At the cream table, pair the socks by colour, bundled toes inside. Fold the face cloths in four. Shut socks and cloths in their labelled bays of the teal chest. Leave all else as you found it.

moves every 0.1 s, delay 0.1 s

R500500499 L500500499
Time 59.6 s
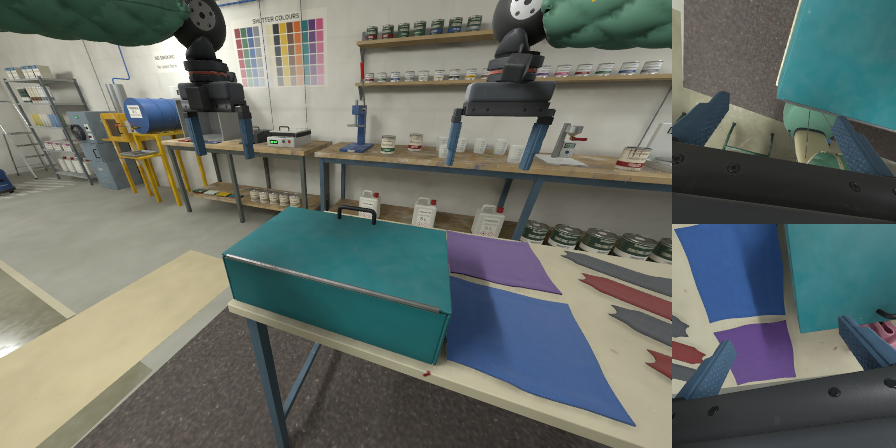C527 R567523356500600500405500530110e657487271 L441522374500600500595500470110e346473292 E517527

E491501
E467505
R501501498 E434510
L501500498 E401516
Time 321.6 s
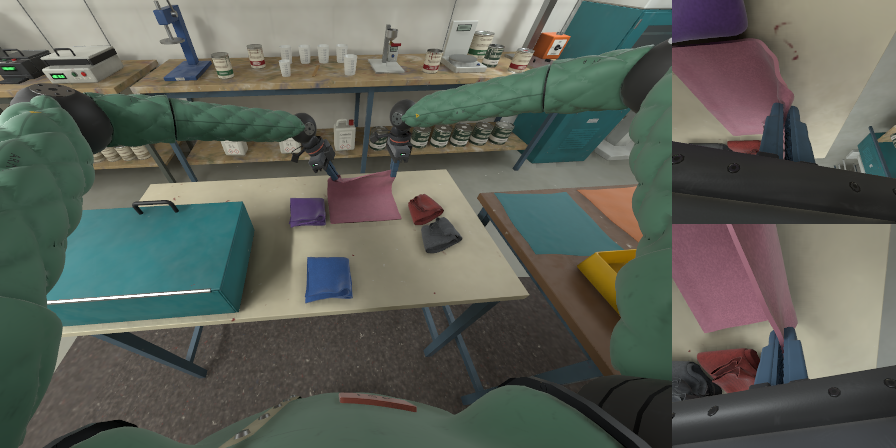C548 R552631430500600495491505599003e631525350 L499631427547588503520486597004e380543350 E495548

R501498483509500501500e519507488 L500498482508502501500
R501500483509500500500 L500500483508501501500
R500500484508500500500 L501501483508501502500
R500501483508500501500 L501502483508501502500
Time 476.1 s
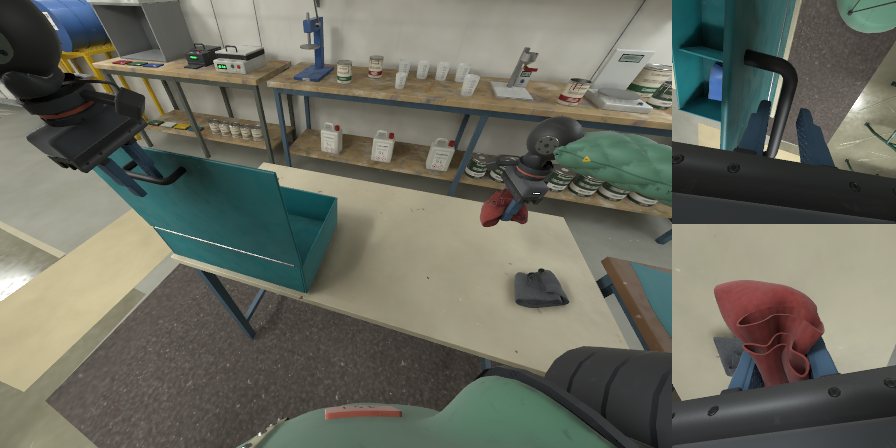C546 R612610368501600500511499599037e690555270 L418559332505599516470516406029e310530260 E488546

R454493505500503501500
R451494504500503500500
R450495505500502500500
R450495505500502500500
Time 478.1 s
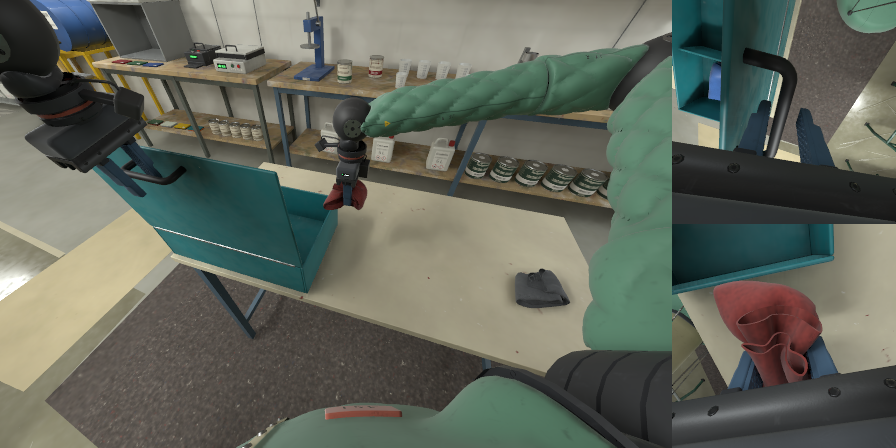C546 R505604377501600500527500596037e627524359 L418559332505599516470516406029e310530260 E488546

R453501503500502500500
R457502505
R457502508e458499517
R456503510501501501500e455500516
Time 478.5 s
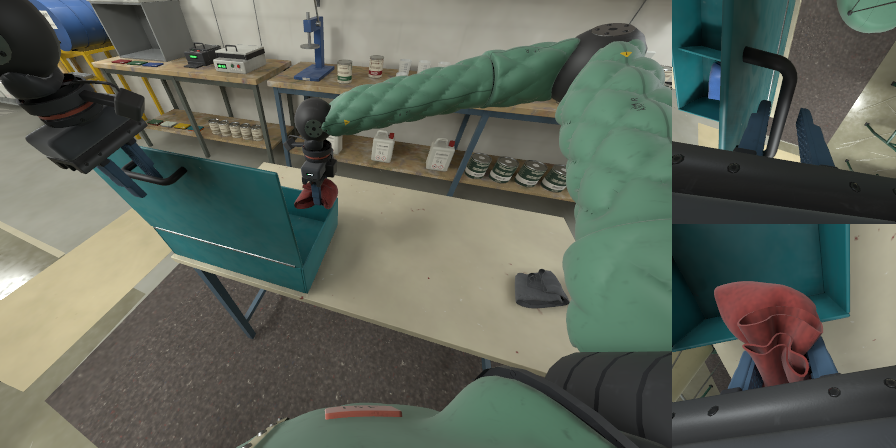C546 R486605378501600500530500595037e608523368 L418559332505599516470516406029e310530259 E488546

R457505511e454504515
R457508511e454508514
R461511511e459507511
R467512510
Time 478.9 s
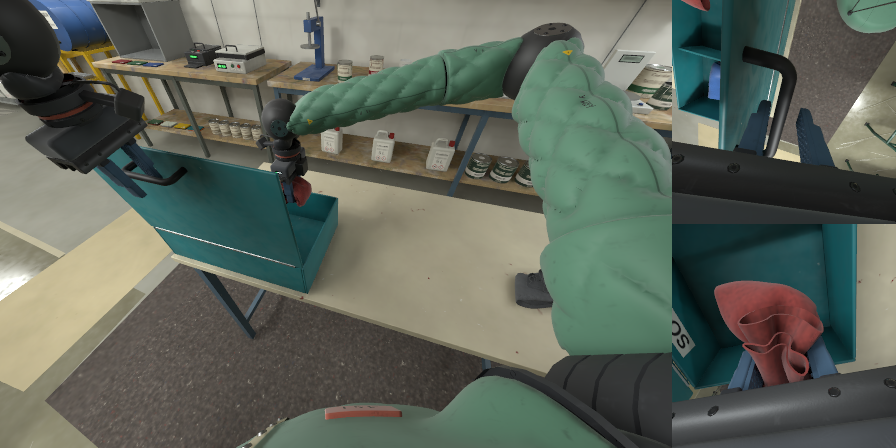C546 R467607383501600500530500595037e589524375 L418559332505599516470516406029e310530259 E488546

R474514508
R481515505
R487520504
R489524503
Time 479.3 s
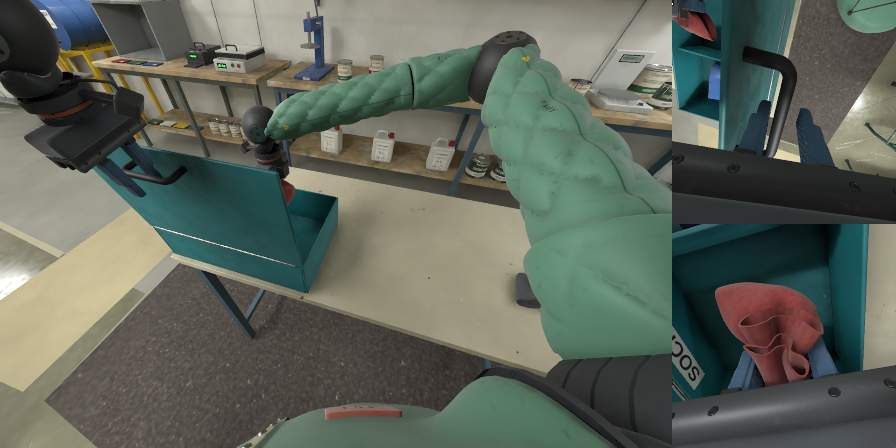C546 R455612387501600500531500595037e576527378 L418559332505599516470516406029e311530259 E488546

R493526502
R495523501
R498520500
R500515500
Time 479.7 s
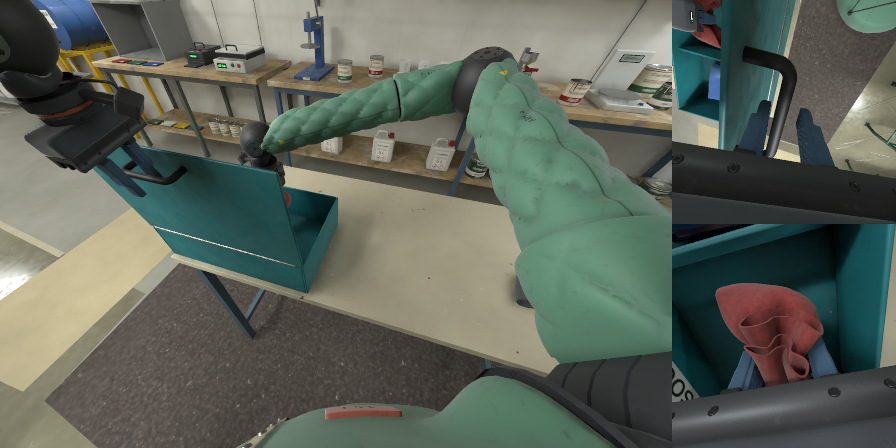C546 R451622388500600500531500595037e572533379 L418559332505599516470516406029e311530259 E488546

hold
R501502499
R501501499
hold
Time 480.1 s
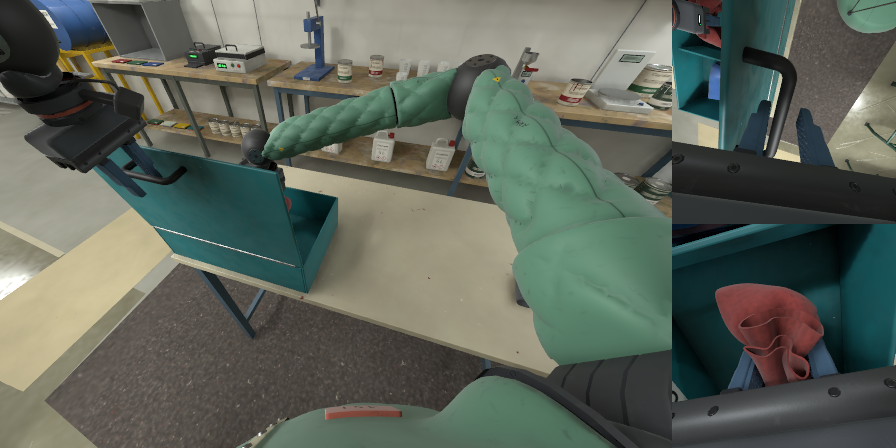C546 R450626388500600501530499595037e571535379 L418559332505599516470516406029e310530259 E488546

hold
hold
R502500499
R503500500
R503500500
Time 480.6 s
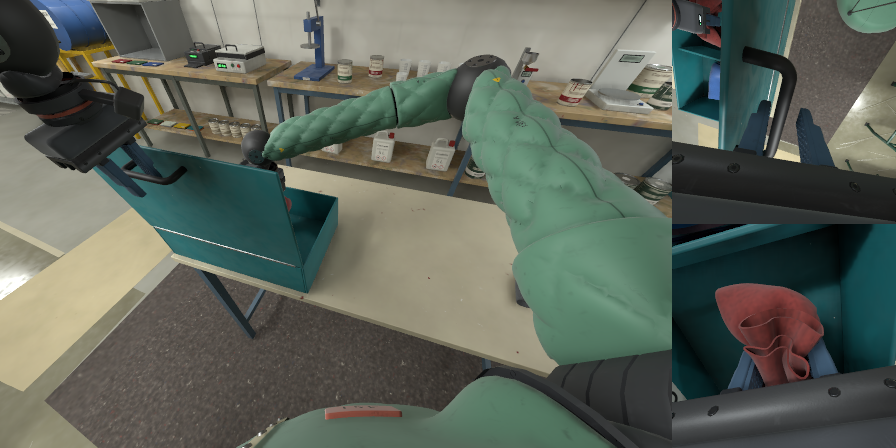C546 R451626388500600501530499595037e571535379 L418559332505599516470516406029e311530259 E488546

hold
hold
R501504499
R502509499
R502515499e496506501
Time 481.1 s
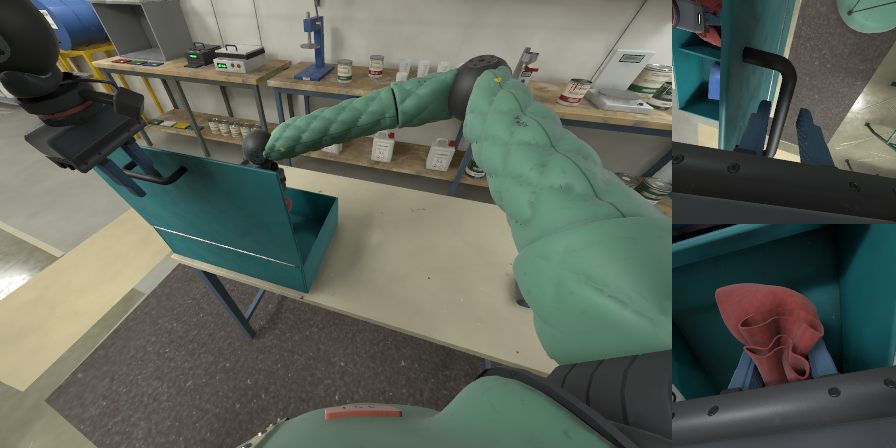C546 R451627389500600501530499595037e571536379 L418559332505599516470516406029e310530260 E488546

R502518500
R501520499
R502523499
R502522499499500500500
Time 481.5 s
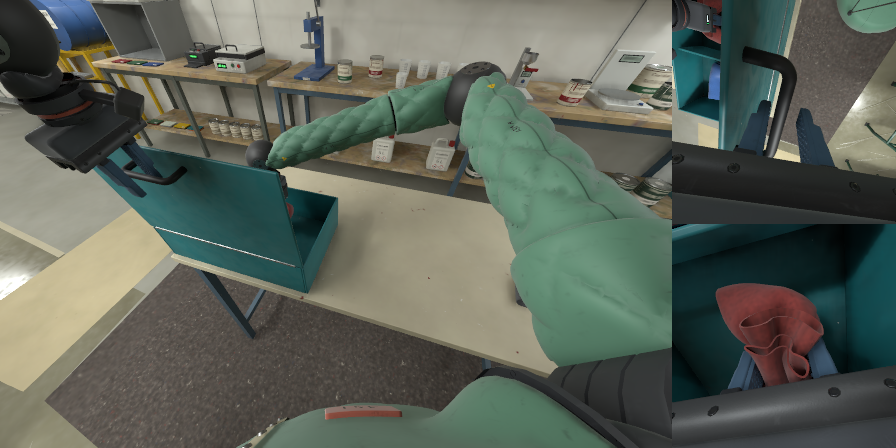C546 R451634389500600500530499595037e570539380 L418559332505599516470516406029e310530259 E488546

R502520499
R501517499
R501515499
R501513499
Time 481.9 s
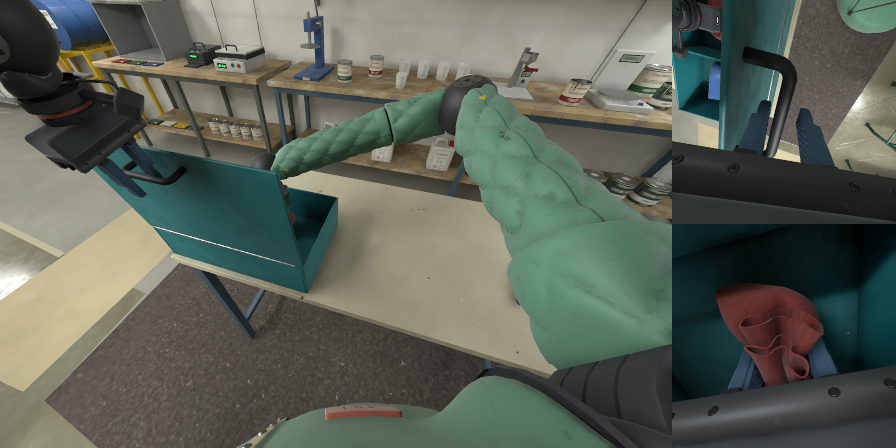C546 R451643388500600499530500595037e569544380 L418559332505599516470516406029e310530259 E488546

R501513500
R501510500
R501508499
R501505499
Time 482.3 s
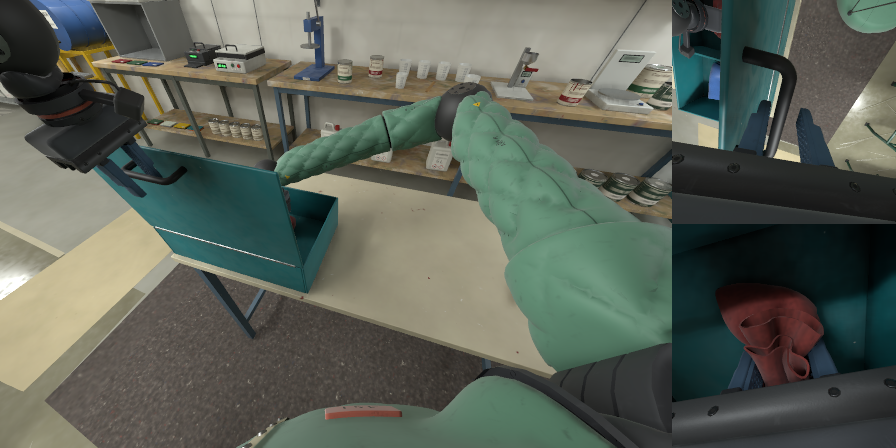C546 R451648389500600499530500595037e568547380 L418559332505599516470516406029e310530259 E488546

R501503499
R501502499
hold
hold
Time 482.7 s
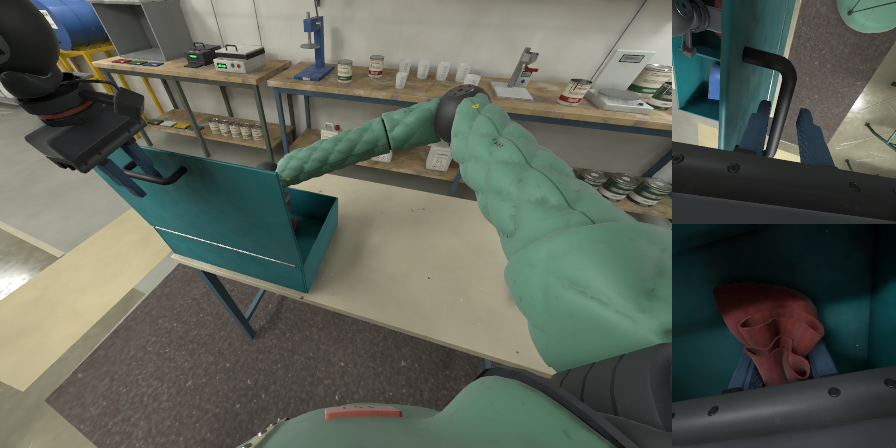C546 R451649389500600500530500595037e568548380 L418559332505599516470516406029e310530259 E488546

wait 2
R501501499500500500540
R501501499500500500540
R501500499500500500540
R501500499500500501540
R501500500500500501540
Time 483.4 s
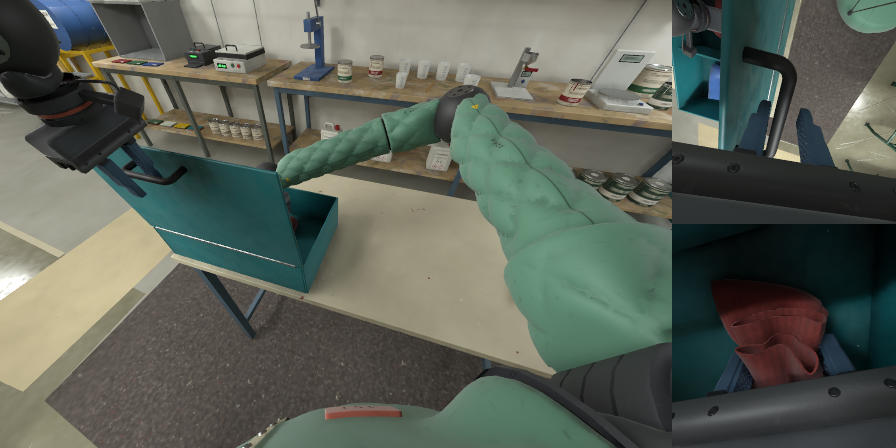C546 R451649389501600499530500595066e568548380 L418559332505599516470516406029e310530259 E488546

R502501500500500500523
R501500499
R501500499
hold
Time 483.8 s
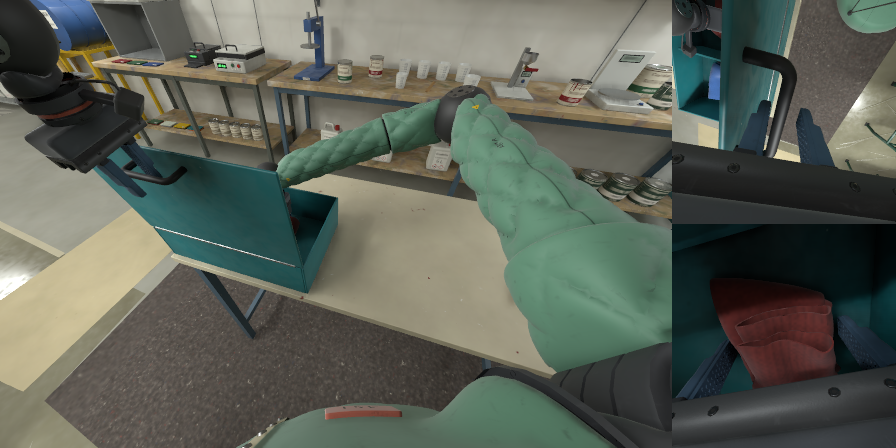C546 R451649389500600499530501595108e568549380 L418559332505599516470516406029e310530259 E488546

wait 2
R501499499
R501498499
R501495499501500500500
R501492499e498493500
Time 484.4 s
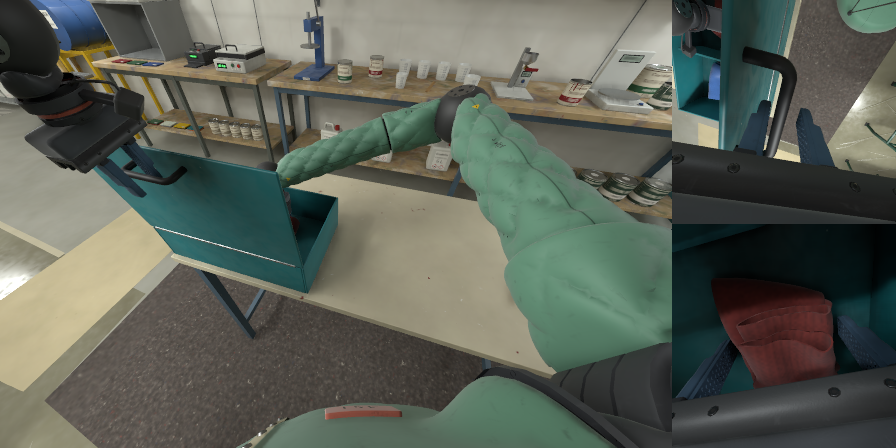C546 R451649389500600499530501595108e569548380 L418559332505599516470516406029e311530259 E488546

R501487499
R501484500
R501481500
R501479500
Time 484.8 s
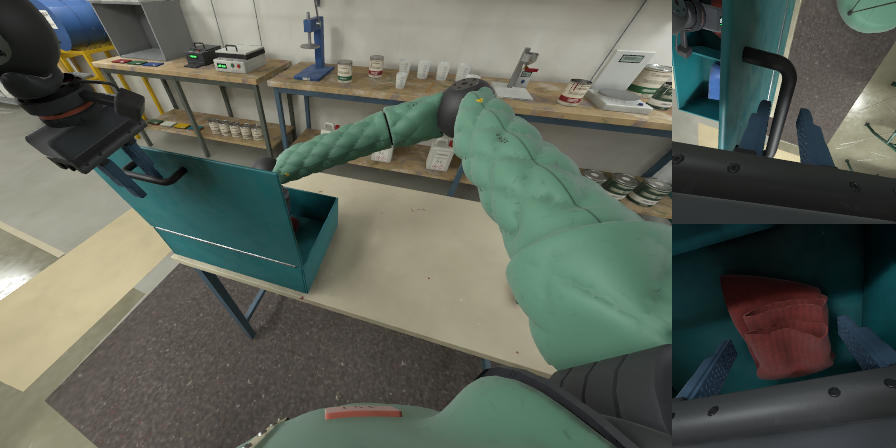C546 R452644388500600500530500595108e569545380 L418559332505599516470516406029e310530259 E488546

R501475499
R502471498
R502467496
R503465495e504481498
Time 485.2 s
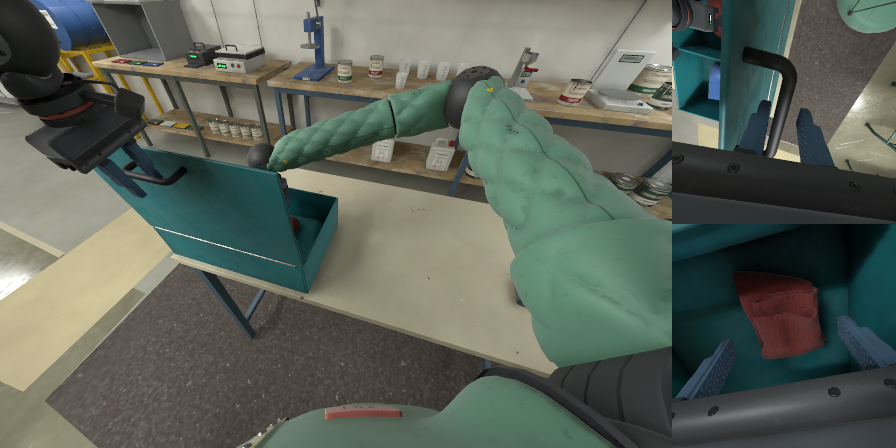C546 R452633388500600500530500595108e571539380 L418559332505599516470516406029e310530259 E488546

R504463495e506478497
R505464493e508479496
R507468492500500500500
R508470491
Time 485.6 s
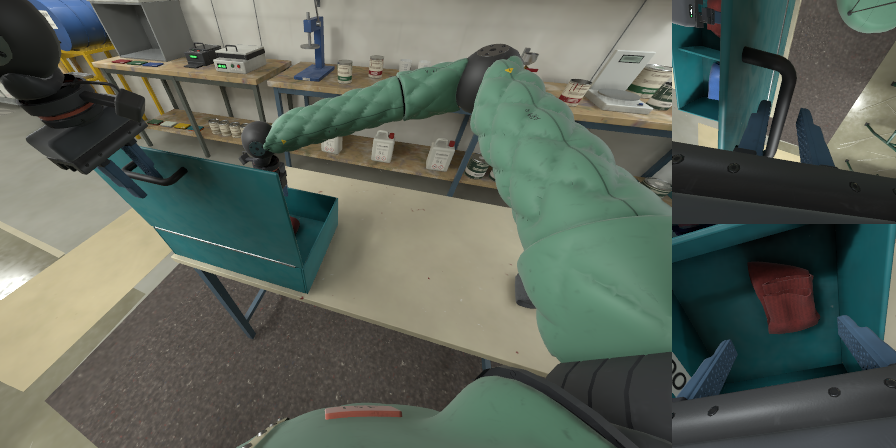C546 R453618386500600500530500595108e574530378 L418559332505599516470516406029e310530259 E488546

R507478492
R506485493
R504493496 L501501499
hold
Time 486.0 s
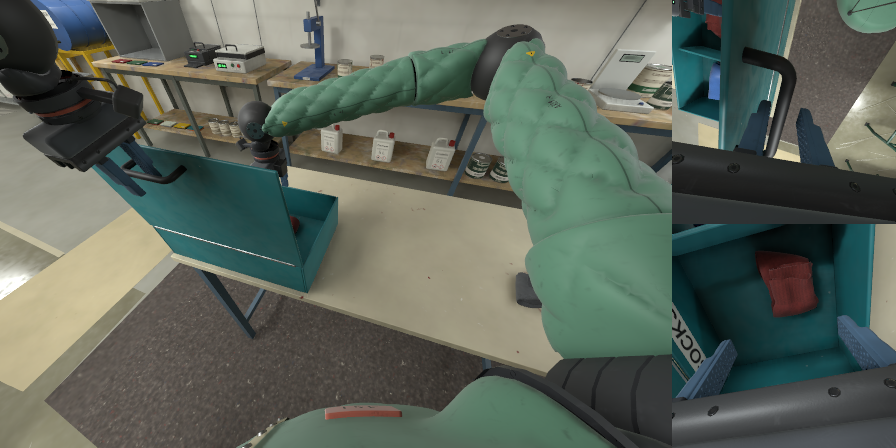C546 R455607383500600500530500595108e578524377 L418558332505599516470516406029e310529260 E488546

R501500500
R501500499
R502500498
R508500497
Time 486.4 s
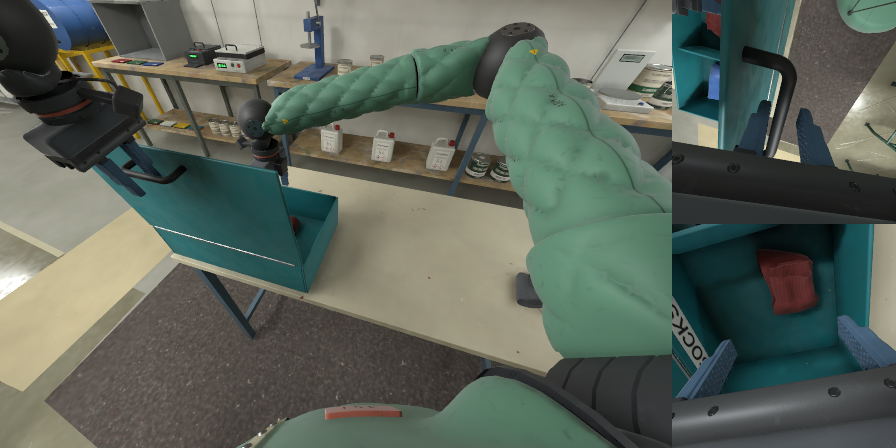C546 R455607383500600500530500595108e578524377 L418558332505599516470516406029e310529259 E488546

R515499495
R524499491
R532499487e528497494
R540499486e537496491
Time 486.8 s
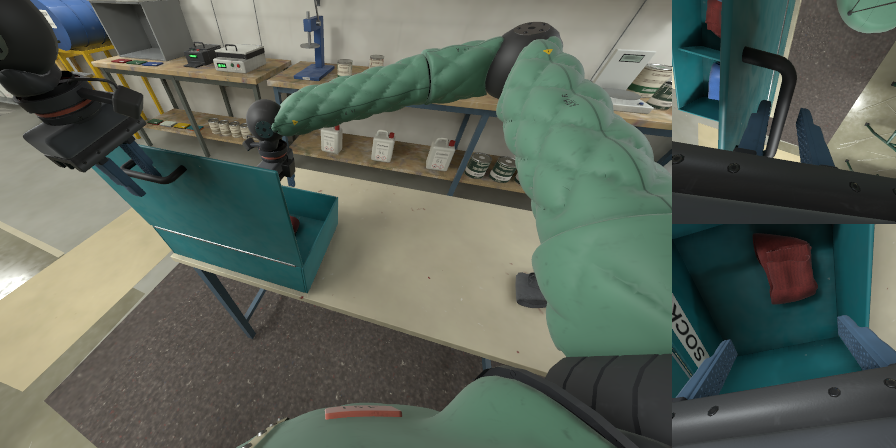C546 R463606380500600500530500595108e584523376 L418558332505599516470516406029e311529259 E488546

R544498484e541498489
R546499484e544501487
R547499485e544502485
R549500485e547502482
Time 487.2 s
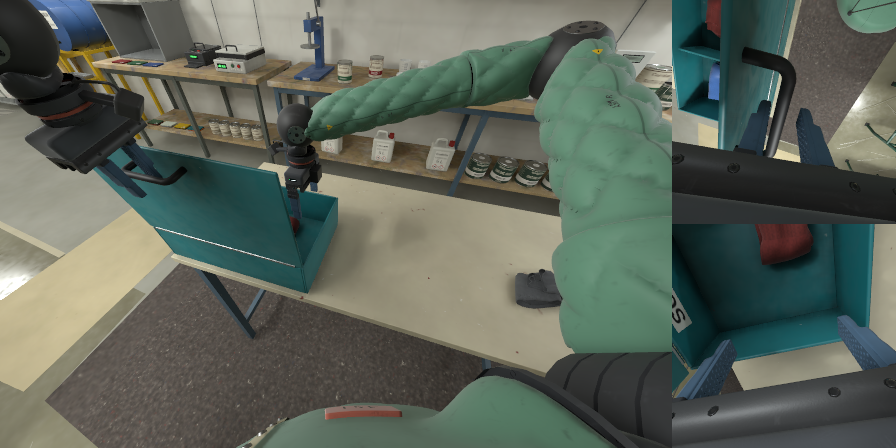C546 R481606374500600501530499595108e601523371 L418559332505599516470517406029e310530259 E488546

R550500486e548501479
R549501487499499500500e545505478
R550502487e548506475
R550502487500499500500e548506472
